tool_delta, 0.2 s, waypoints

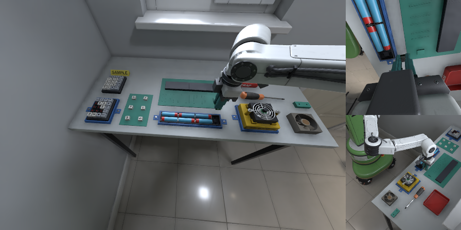R 184 373 283, 0 100 1, 5 -1 100, 13. Base. Camera 423, 0 85 52, 100 0 0

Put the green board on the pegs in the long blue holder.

R506461502501500502495 B500500500
